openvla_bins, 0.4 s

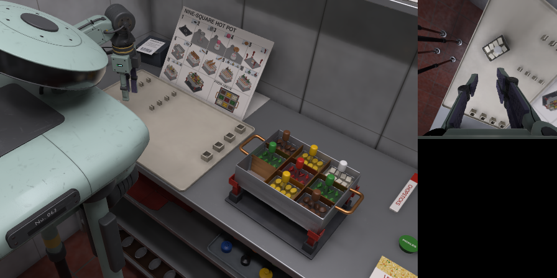R -259 -154 1317, -3 75 66, 17 -64 75, 38. Base. Camera 945, 4 -75 -66

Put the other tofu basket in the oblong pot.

98 121 152 128 128 128 81 128 128 128
